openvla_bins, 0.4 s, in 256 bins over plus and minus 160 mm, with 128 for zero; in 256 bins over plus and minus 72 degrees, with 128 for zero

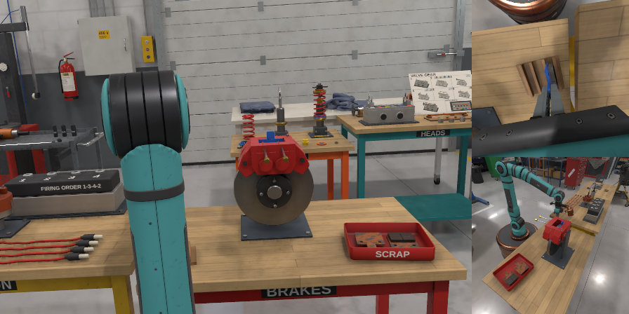R -206 196 1227, 6 97 25, -99 9 -9, 5. Base. Camera 1322, -6 -97 -25

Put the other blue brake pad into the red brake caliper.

143 64 119 129 143 132 1 128 128 128
